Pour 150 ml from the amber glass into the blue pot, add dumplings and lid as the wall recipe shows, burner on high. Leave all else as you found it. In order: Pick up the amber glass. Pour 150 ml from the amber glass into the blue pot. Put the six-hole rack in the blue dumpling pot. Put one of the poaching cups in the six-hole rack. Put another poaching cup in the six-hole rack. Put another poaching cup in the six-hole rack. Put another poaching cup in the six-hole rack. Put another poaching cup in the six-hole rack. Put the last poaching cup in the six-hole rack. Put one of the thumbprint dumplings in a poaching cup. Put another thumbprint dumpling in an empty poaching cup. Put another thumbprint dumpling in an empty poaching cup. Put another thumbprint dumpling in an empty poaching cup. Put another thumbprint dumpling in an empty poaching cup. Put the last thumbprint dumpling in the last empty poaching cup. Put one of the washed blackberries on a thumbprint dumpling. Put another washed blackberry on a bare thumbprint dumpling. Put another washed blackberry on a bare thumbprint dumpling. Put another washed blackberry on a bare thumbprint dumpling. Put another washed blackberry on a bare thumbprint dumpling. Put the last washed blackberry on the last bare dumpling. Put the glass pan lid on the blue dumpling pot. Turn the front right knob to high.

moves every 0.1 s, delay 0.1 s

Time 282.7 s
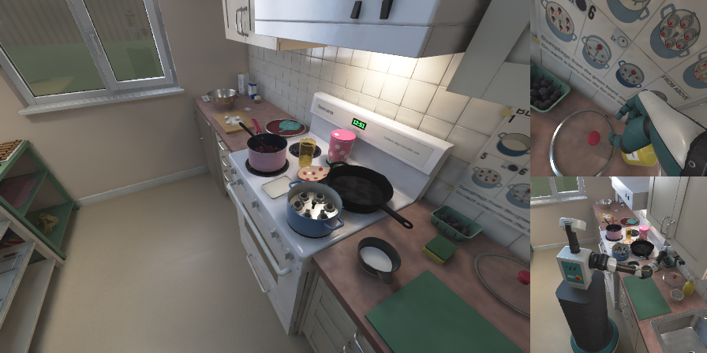C538 R691617324500600500588500547016t515525624i515569625m506544574r490540565l479539559e617585251 E502538

hold
hold
hold
hold
Rt500499500i500501500
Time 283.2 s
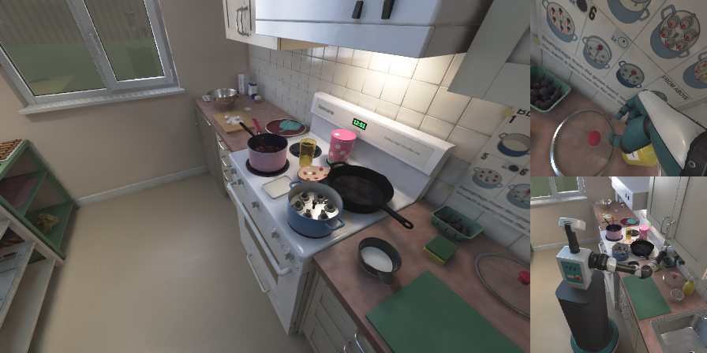C538 R691617324500600500588500547016t515525624i515569625m506544574r490540565l479539559e618585251 E502538

Rt500492502i501510502m499501507
Rt500479502i503523502m498508529
Rt500470500i503530500m498535547
Rt500471497i506522498m500558540
Ri506515497m500545520
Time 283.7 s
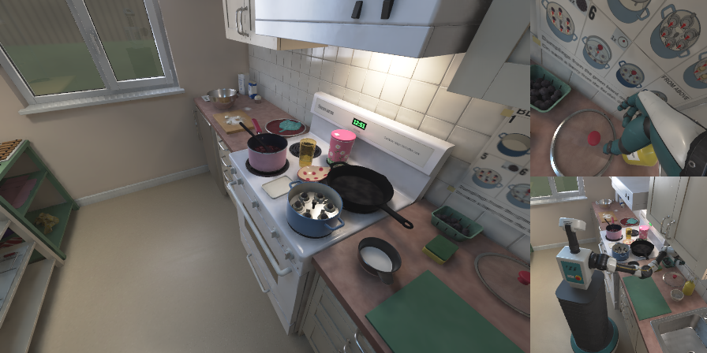C538 R691617324500600500588500547065t515500626i518596627m504563616r490540565l479539559e617585251 E502538

Rm503527502
Ri502503499m502512499
hold
R498505498t500510501i500490501m500488500
R498519495t500512501i500485501m500488500
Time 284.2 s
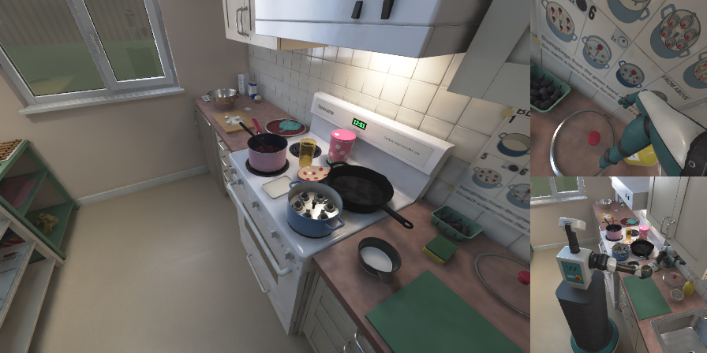C538 R691617324500600500588500547096t515488623i524605624m507605625r490540565l479539559e617585251 E502538

R498536493t500515501i500487500m500488500
R498548492t500513500i500489500m500488500
R498554493500501500500t500505500i500499500m500497500
R498551496t500506500i500496500m500497500
R497542499i500497500m500496500
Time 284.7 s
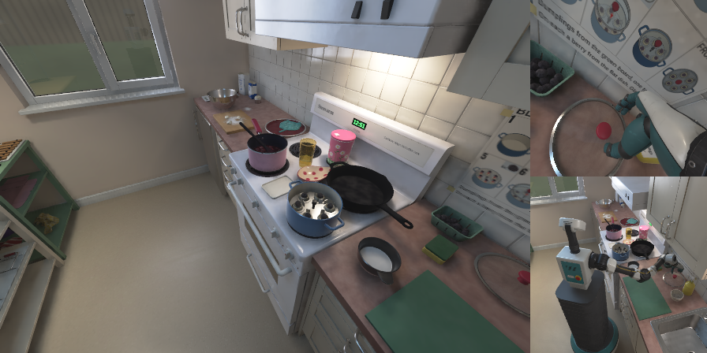C538 R691639321500600500589500546066t515506624i524588625m506587625r490540565l479539559e615592249 E502538

R497532500t500505500i500495500
R498519499t500504500i500495500m500495500
R498508499t500504500i500495500m500495500
Rt500504500i500495500m500495500
Rt500504500i500495500m500495500
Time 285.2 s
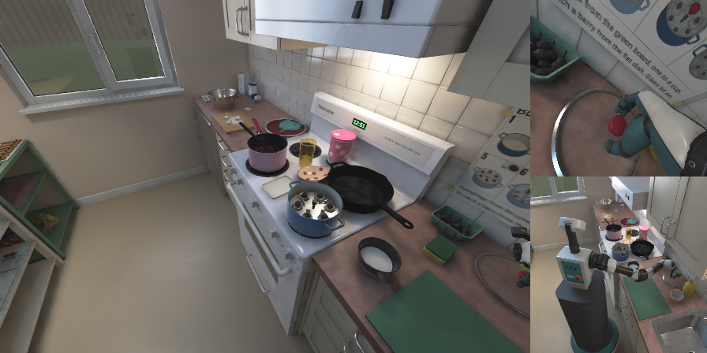C538 R691652321500600500589500546052t515513624i523580625m506580625r490540565l479539559e610598253 E502538

Rt500504500i500495500m500495500
Rt500504500i500495500m500495500
Rt500504500i500495500m500495500
Rt500504500i500495500m500495500
Rt500504500i500495500m500495500
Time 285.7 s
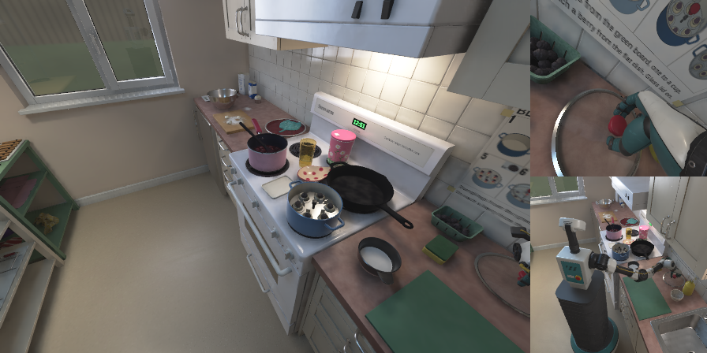C538 R691652321500600500589500546039t515519624i523572625m506572625r490540565l479539559e610598253 E502538

Rt500504500i500495500m500495500
Rt500504500i500495500m500495500
Rt500505500i500495500m500495500
Rt499500500i500495500m500495500
Rt500499500i500500499m500497500
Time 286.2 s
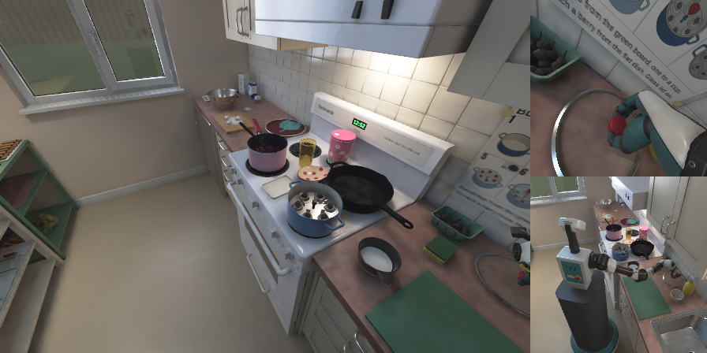C538 R691652321500600500589500546028t515523625i524566626m506565626r490540565l479539559e610598253 E502538

Rt500506499i500498499m500498499
Rt501512498i499496499m500498498r500500498l500500498
Rt501515497i499494499m500496498r500500497
Rt501512497l500500497
Rt501512497i499493498m500494498r500500497
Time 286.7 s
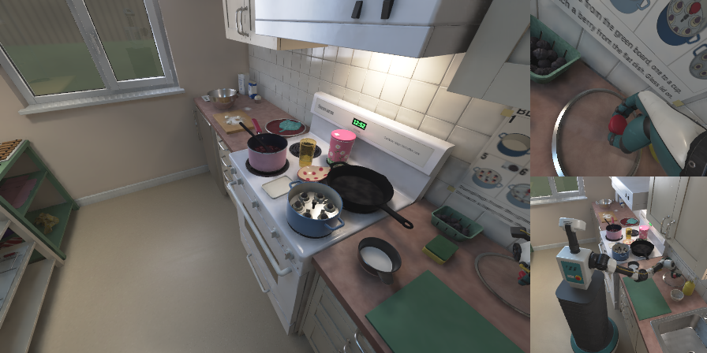C538 R691652321500600500589500546025t515525624i524565625m506564625r491540564l479539558e610598253 E502538

Rt501511498r500500497l501500498
Rl501501498
Rr499500497l500501498
hold
Rr500501497l500500498
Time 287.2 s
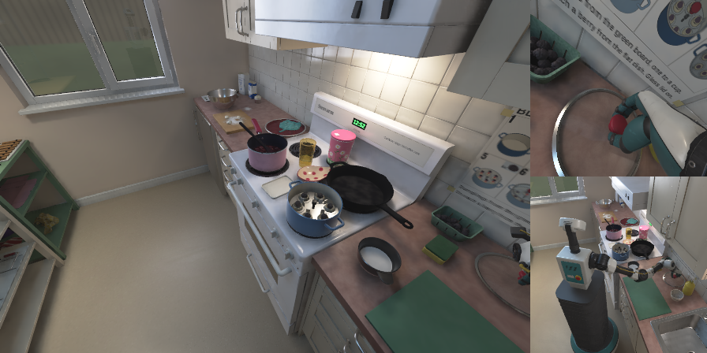C538 R691652321500600500589500546023t515526624i523565625m507563625r490540560l479540554e610598253 E502538

hold
R498495498l500501498
R498494498
R499494498r499501499
hold
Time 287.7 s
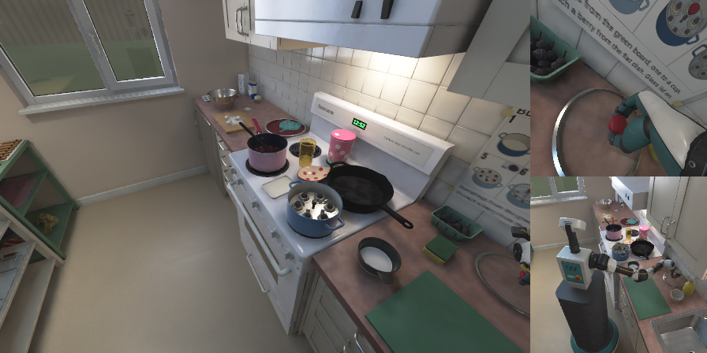C538 R691652321500600500589500546023t515525624i523565625m507563625r491541557l478541552e610598253 E502538

hold
Rr500502499
hold
R497489498
R497478498
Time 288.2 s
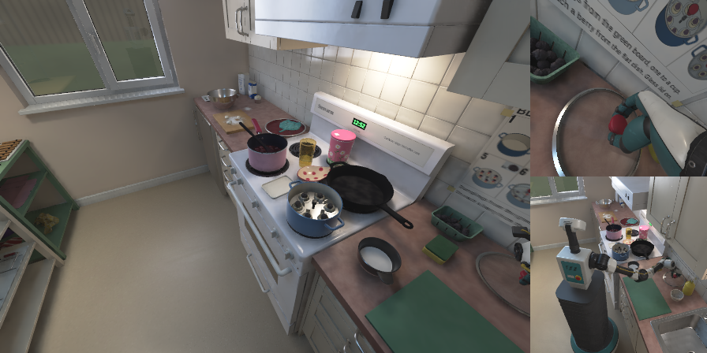C538 R691652321500600500589500546023t515525624i523565625m507563625r490543556l478542551e610598253 E502538

R498464498
R498451499
R498444498
R498442499
R491447503500503501500
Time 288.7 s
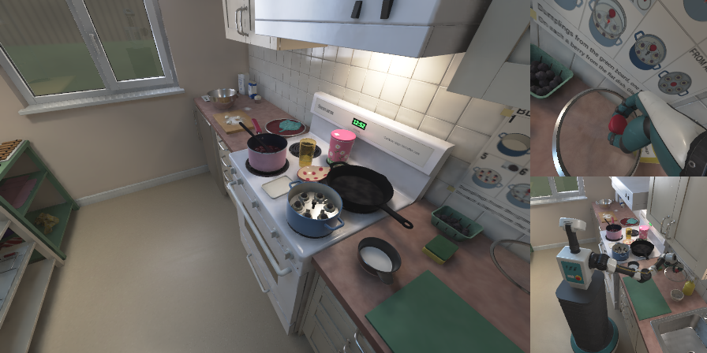C538 R691631321501600500589499546023t515525624i523564625m507563625r490543556l478542551e616591247 E502538

R479456512500508501500
R467471521500513500500
R459486527500517500500
R455495530500520500500
R453498532500520500500
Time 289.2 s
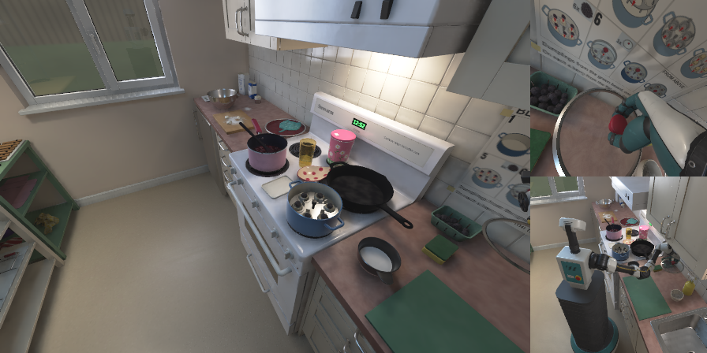C538 R678616330500600500596500527023t515525624i523564625m507563625r490543556l478542551e613591255 E502538

R453498532500520500500
R453498531500520500500
R458497527499518500500
R467497521499513500500
R478497514500509500500
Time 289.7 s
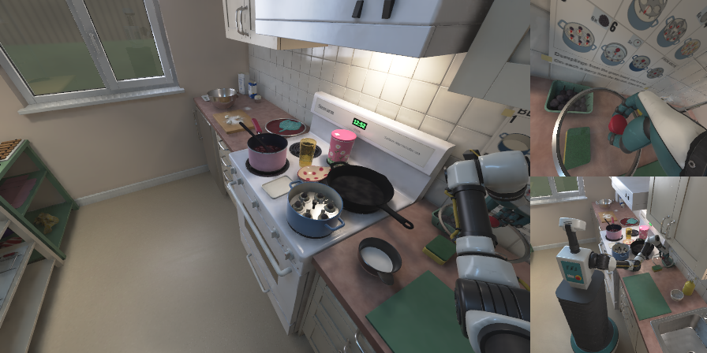C538 R657616345500600500600500493023t515525624i523564625m507563625r490543556l478542551e594597279 E502538

R490498505
hold
R499497498
hold
hold
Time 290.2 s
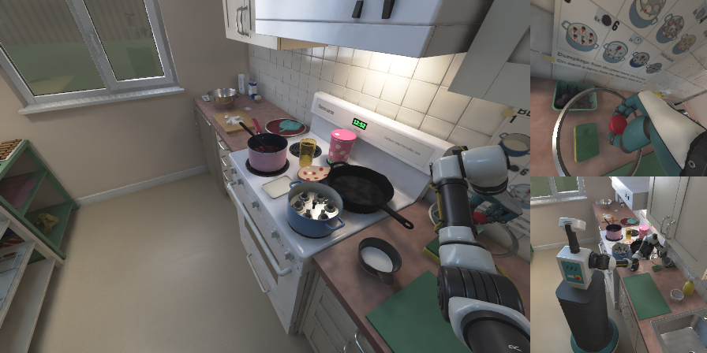C538 R653616348500600500599500488023t515525624i523564625m507563625r490543556l478542551e589596285 E502538

hold
R498497499
hold
hold
hold
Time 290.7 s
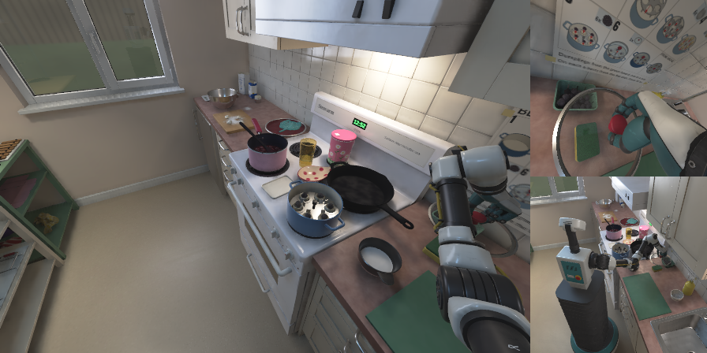C538 R653616348500600500599500488023t515525624i523564625m507563625r490543556l478542551e589596285 E502538

B501506503
R498497499 B502517508
B503528514
B505539520
B506548524
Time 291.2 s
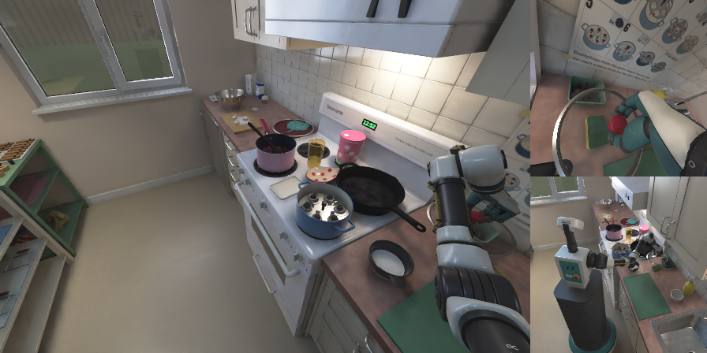C538 R651617348499600500599501488023t515526624i523564625m507563625r490543556l478542551e585597286 E502538

B506556527
B507561530
B507563531
B507564532
B506561531
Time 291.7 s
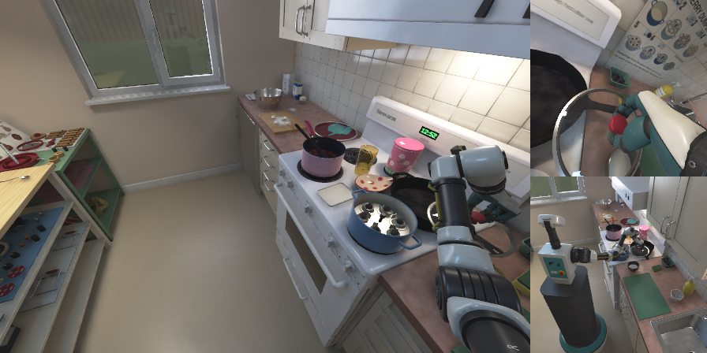C539 R652617348500600500599500488023t515526624i523564625m507563625r490543556l478542551e593597283 E502538

B506557528
B506551525
B505543521
B503532516
B502522511
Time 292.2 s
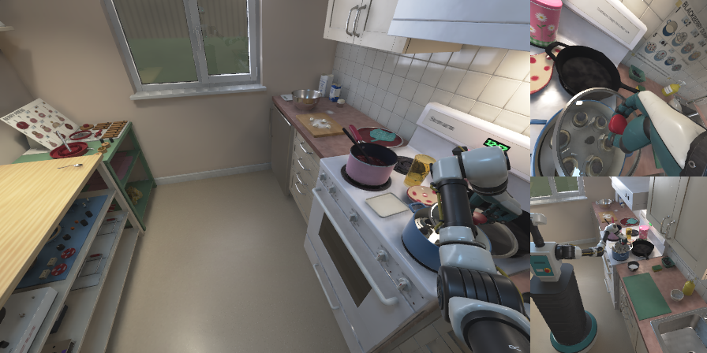C539 R654616347500600500599500488023t515526624i523564625m507563625r490543556l478542551e591596284 E502538

Rt501512497i500495499 B501510505
hold
hold
hold
hold
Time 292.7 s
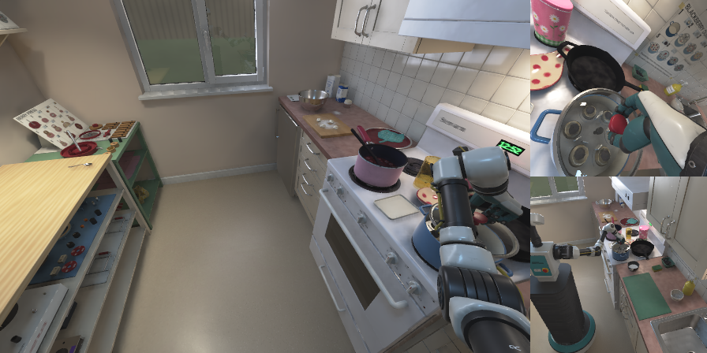C538 R653617348500600500599500488023t515526624i524565625m507563625r490543556l478542551e588596285 E502538

hold
hold
hold
hold
hold
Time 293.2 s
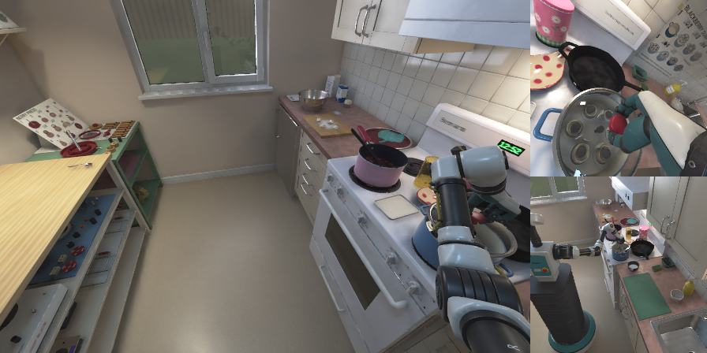C538 R653617348500600500599500488023t515526624i524565625m507563625r490543556l478542551e589596285 E502538

hold
R499505501
R499512502500500500500
R499515501
R499512500
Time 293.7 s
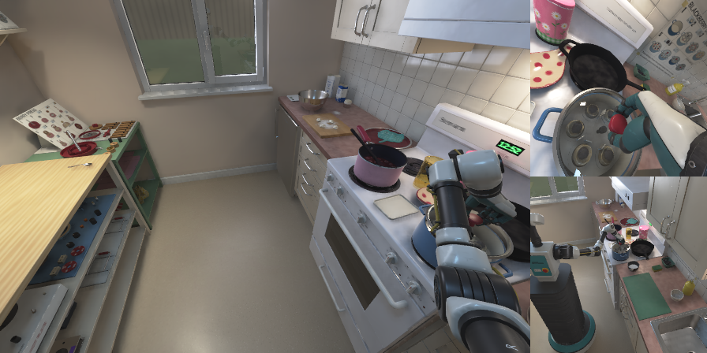C538 R653621349500600500599500488023t515526624i524565625m507563625r490543556l478542551e588597285 E502538

R499510499
R499507498
R498503498
hold
hold
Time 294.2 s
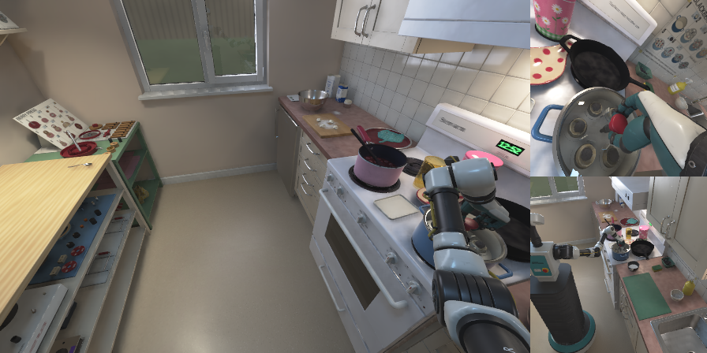C538 R653625349500600500599500488021t516527624i524564625m507563625r490543556l478542551e588598285 E502538

Rt501509498i499494499
hold
R498499498
R498499496
R498498495
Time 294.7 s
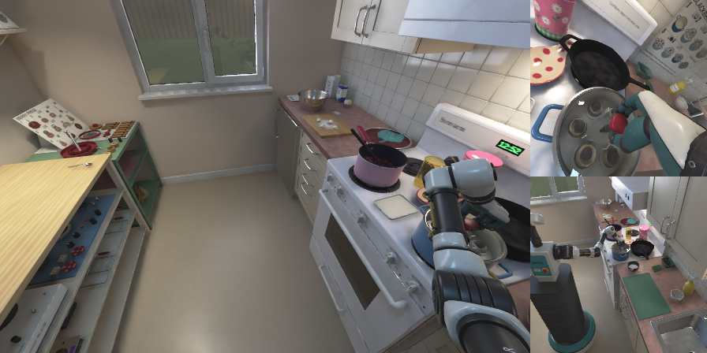C538 R653626349500600500599500488021t516528624i524564625m507562625r490543556l478542551e588599285 E502538

hold
hold
hold
hold
hold
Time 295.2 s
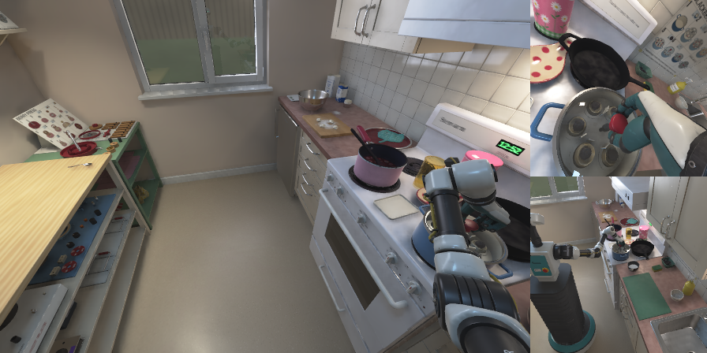C538 R653626348500600500599500488021t516528624i524564626m506562625r490543556l478542551e588600283 E502538

R499497498
hold
R499496498
R499496498
hold
